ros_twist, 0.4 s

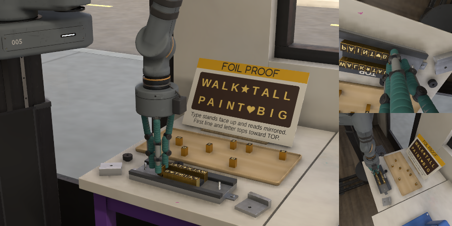R 392 210 48, 0 0 -100, -12 -99 0, 20. Camera 1333 -431 587, -77 55 -34, 58 81 -1

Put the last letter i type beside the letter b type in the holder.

twist: {linear: {x: 0.006, y: 0.001, z: -0.022}, angular: {x: 0.00, y: 0.00, z: 0.01}}
gripper: {position: 0.015}
